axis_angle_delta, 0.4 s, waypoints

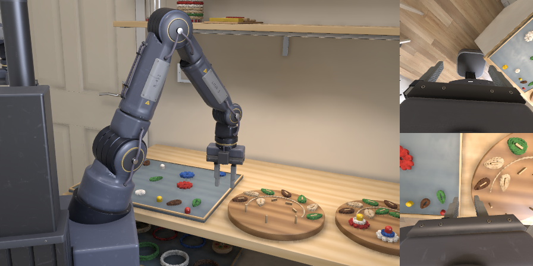R 151 -520 86, 0 0 -100, -46 -89 0, 36. L 431 112 291, 0 0 -100, 0 -100 0, 110. Base. Camera -940 -178 582, 93 -22 -28, -23 -97 2

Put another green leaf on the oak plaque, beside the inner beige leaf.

right position: 2.6 8.0 -1.4; rotation: 0.21 -0.05 -0.98 1.6
left position: 0.0 0.0 0.0; rotation: -0.75 -0.66 0.02 0.1
base: 0.0 0.0 0.0
